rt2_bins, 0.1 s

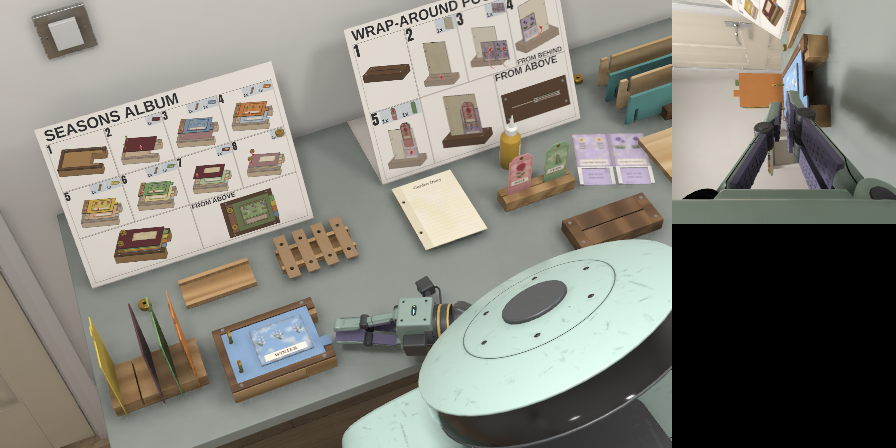R 609 39 71, 51 84 -18, -5 -17 -98, 5. Base. Camera -224 288 1337, 62 -19 -76, -39 -92 -9

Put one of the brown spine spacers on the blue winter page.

0 131 128 134 124 135 123 239 128 128 128
